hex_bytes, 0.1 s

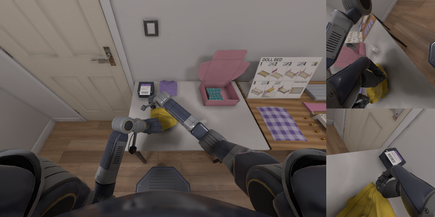R -69 654 445, 0 100 0, -49 0 87, 0, tips 17 45 122, 23 55 125, 7 52 124, -10 43 56, -22 42 51. L -49 608 254, -3 95 30, -100 0 -8, 0, tips 11 -47 123, 22 -45 124, 4 -56 126, -13 -47 122, -28 -48 110. Base. Head 0 56. Camera 1486, 0 83 56, 100 0 0

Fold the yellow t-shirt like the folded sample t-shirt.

7F48077EF8038007E4FFF8008008008008008008008008008008008008008008007FF7FC7FD8037EF7F9FFF800800800800800800800800800800800800800800800800800800800800
